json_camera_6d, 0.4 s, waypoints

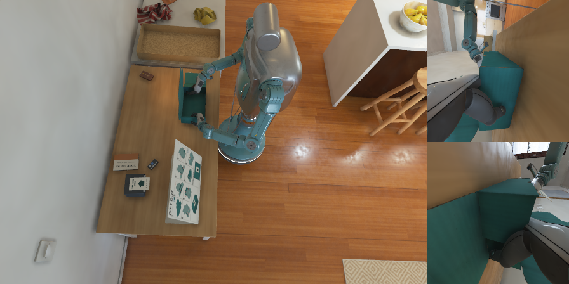R -176 -360 1818, -78 22 58, -4 91 -41, 0, tips 14 36 123, 20 48 123, 2 48 124. L -144 -142 1708, -70 9 71, -11 97 -23, 4, tips 16 -40 121, 21 -58 124, 4 -60 123. Base. Camera 1544, 6 -40 -91
{"right": {"position": [-0.176, -0.360, 1.818], "rotation": [0.622, 0.340, 0.705, -0.039, 0.913, -0.406], "gripper": 0.000, "thumb": [0.014, 0.036, 0.123], "index": [0.020, 0.048, 0.123], "middle": [0.002, 0.048, 0.124]}, "left": {"position": [-0.144, -0.142, 1.708], "rotation": [0.708, 0.242, 0.663, -0.113, 0.966, -0.232], "gripper": 0.004, "thumb": [0.016, -0.040, 0.121], "index": [0.021, -0.058, 0.124], "middle": [0.004, -0.060, 0.123]}, "base": [0.000, 0.000, 0.000]}

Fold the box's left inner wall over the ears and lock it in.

{"right": {"position": [-0.175, -0.358, 1.824], "rotation": [0.621, 0.339, 0.707, -0.037, 0.913, -0.406], "gripper": 0.000, "thumb": [0.018, 0.060, 0.113], "index": [0.019, 0.032, 0.114], "middle": [0.005, 0.039, 0.119]}, "left": {"position": [-0.145, -0.138, 1.721], "rotation": [0.698, 0.249, 0.671, 0.002, 0.937, -0.349], "gripper": 0.000, "thumb": [0.018, -0.059, 0.113], "index": [0.020, -0.044, 0.118], "middle": [0.005, -0.055, 0.121]}, "base": [0.000, 0.000, 0.000]}
